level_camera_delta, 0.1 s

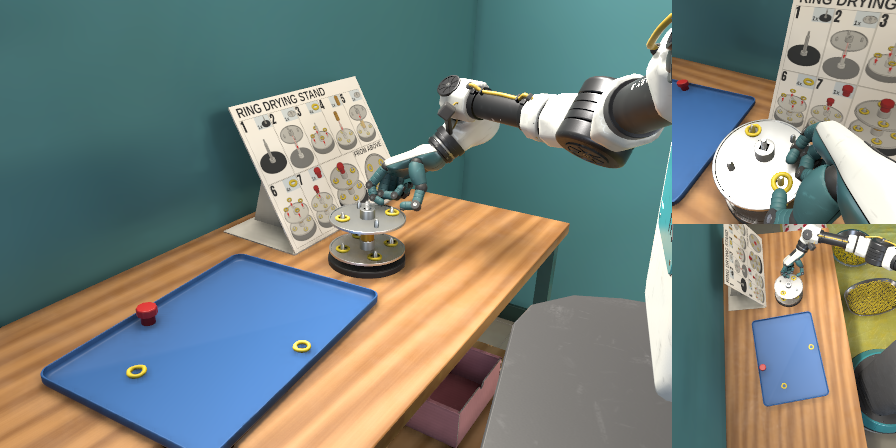R 98 407 1012, -28 83 -48, -86 0 50, 18, tips 17 24 107, 17 71 108, 7 43 73, -10 41 64, -22 40 58. Base. Camera 502, 0 39 92, 100 0 0

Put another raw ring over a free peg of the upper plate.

R492475485504490498499t500500500i500500500m500500500r500500501l500500500 B500500500
